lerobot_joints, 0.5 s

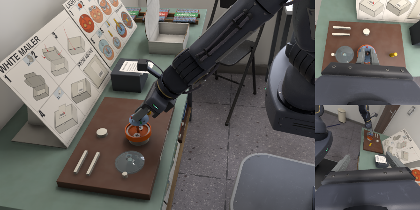R joints 6 18 3 98 45 74 43, 447 -88 317, 0 90 -43, 89 20 40, 110. L joints 44 18 14 116 33 0 114, 485 420 118, 65 7 -76, 12 -99 1, 15. Torso joints 496. Base. Camera 149 1024 670, 33 -72 -61, -92 -38 -5
{"right_j1.pos": 6.4, "right_j2.pos": 18.0, "right_j3.pos": 3.3, "right_j4.pos": 97.5, "right_j5.pos": 45.4, "right_j6.pos": 74.0, "right_j7.pos": 43.1, "right_grip.pos": 100, "left_j1.pos": 43.9, "left_j2.pos": 18.1, "left_j3.pos": 13.7, "left_j4.pos": 115.7, "left_j5.pos": 33.0, "left_j6.pos": 0.2, "left_j7.pos": 113.8, "left_grip.pos": 13, "t1.pos": 496.4, "forward.pos": 0.0, "left.pos": 0.0, "turn_left.pos": 0.0}

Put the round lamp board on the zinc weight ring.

{"right_j1.pos": 6.4, "right_j2.pos": 18.0, "right_j3.pos": 3.3, "right_j4.pos": 97.5, "right_j5.pos": 45.4, "right_j6.pos": 74.0, "right_j7.pos": 43.1, "right_grip.pos": 100, "left_j1.pos": 42.2, "left_j2.pos": 19.0, "left_j3.pos": 12.4, "left_j4.pos": 115.2, "left_j5.pos": 33.2, "left_j6.pos": -0.8, "left_j7.pos": 113.6, "left_grip.pos": 7, "t1.pos": 496.3, "forward.pos": 0.0, "left.pos": 0.0, "turn_left.pos": 0.0}
